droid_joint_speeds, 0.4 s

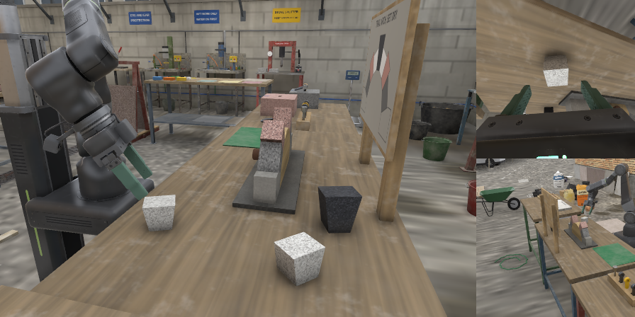R joints 53 21 92 34 62 -89, 368 -316 95, 48 18 -86, -36 93 0, 88. Torso joints 329. Base. Camera 654 -828 333, -18 93 -32, 98 19 1

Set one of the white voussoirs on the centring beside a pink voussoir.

[-0.10, 0.19, 0.11, 0.10, -0.30, -0.11, 0.20, 0.000, 0.000, 0.000, 0.000]
